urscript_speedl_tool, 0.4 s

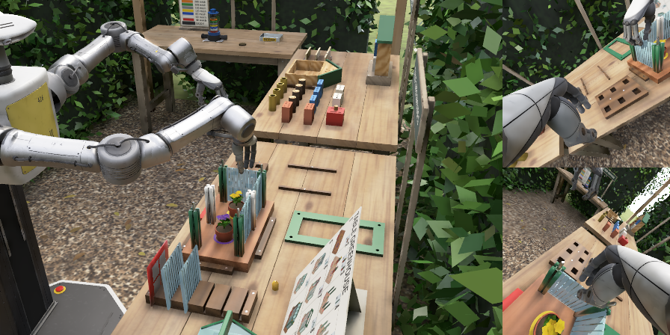R -36 755 1376, -1 100 2, 18 -2 98, 15, tips 16 34 134, 25 65 135, 7 66 135, -11 65 131. L -157 686 1710, 0 100 -1, -97 1 24, 42, tips 14 -22 134, 25 -80 135, 6 -80 135, -11 -80 132. Base. Camera 926, 0 48 88, 100 1 0

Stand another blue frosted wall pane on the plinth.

speedl(in_tool([0.017, -0.128, -0.094, 0.01, -0.01, 0.50]), a=5) # right
rq_move(219) # right
set_thumb([0.000, 0.000, 0.000]) # right
set_index([0.000, 0.002, 0.000]) # right
set_middle([0.000, 0.000, 0.000]) # right
set_ring([0.000, 0.003, 0.002]) # right
speedl(in_tool([0.000, 0.000, 0.000, 0.00, 0.00, 0.00]), a=5) # left
rq_move(152) # left
set_thumb([0.000, 0.000, 0.000]) # left
set_index([0.000, 0.000, 0.000]) # left
set_middle([0.000, 0.000, 0.000]) # left
set_ring([0.000, 0.000, 0.000]) # left
set_base([0.000, 0.000, 0.000])
